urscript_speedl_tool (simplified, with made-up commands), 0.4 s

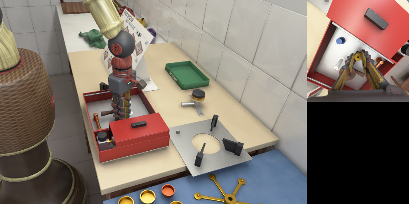R -79 573 702, 0 100 0, -55 0 -84, 25. Base. Camera 632, 3 58 81, 100 -5 0

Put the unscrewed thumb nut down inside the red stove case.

speedl(in_tool([0.000, 0.000, -0.005, 0.01, -0.01, -0.05]), a=5)
rq_move(216)
set_base([0.000, 0.000, 0.000])
